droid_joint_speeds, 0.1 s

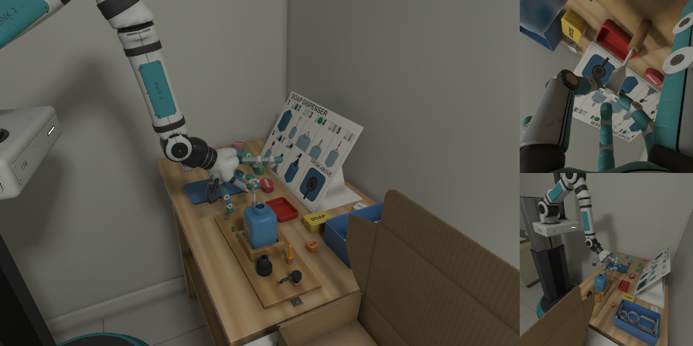R joints -10 49 122 0 -44 -72, 651 102 143, 79 14 -59, 2 97 25, 30, tips 0 -24 146, 111 -36 131, 14 19 147, -13 18 146, -111 -36 131. Torso joints 815. Camera 473 -716 633, 20 85 -49, 97 -24 -2

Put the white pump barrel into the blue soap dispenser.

[0.00, -0.23, 0.11, 0.00, 0.12, 0.00, 0.85, 0.000, 0.033, -0.015, -0.035, 0.011, 0.031, -0.020, -0.025, -0.012, 0.015, -0.018, -0.016, 0.036, 0.011, 0.031, 0.000]
